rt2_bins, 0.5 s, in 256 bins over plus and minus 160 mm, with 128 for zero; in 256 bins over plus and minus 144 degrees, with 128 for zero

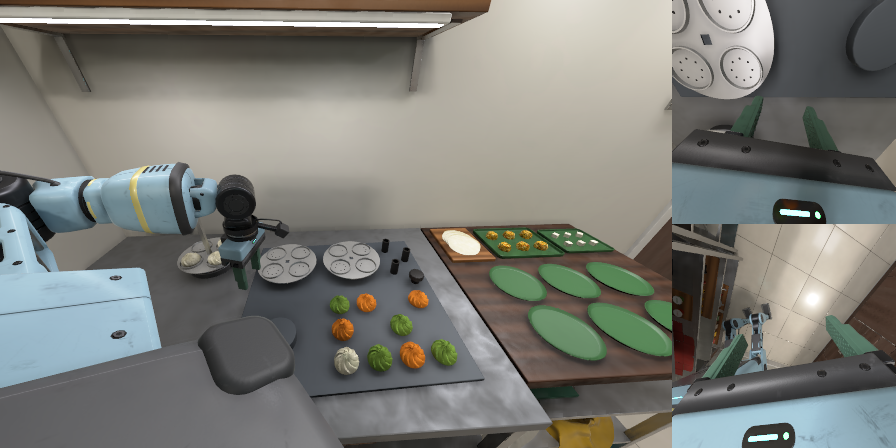R 314 -386 1153, 0 0 -100, 0 -100 0, 110. L 287 507 922, -5 6 -100, -76 -64 0, 57. Base. Head 49 32. Camera 180 67 1313, 56 64 -52, 75 -66 0

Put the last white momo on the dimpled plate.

0 128 128 128 128 128 128 0 148 39 125 130 130 149 123 128 128 128 128 128
